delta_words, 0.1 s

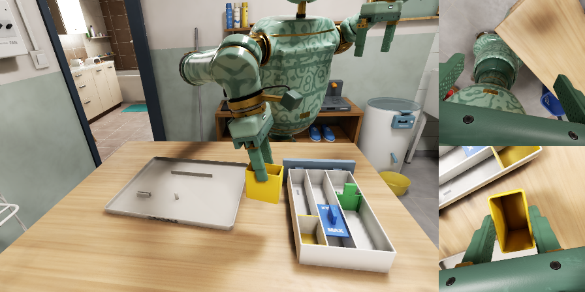R 75 260 400, 24 97 -10, -40 0 -92, 40. L 445 91 743, 0 100 0, -89 0 -45, 110. Base. Camera 424, -3 45 89, 100 7 0

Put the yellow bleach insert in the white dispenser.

R right 18 near 14 cw 16 close 10 L right 0 B500500500
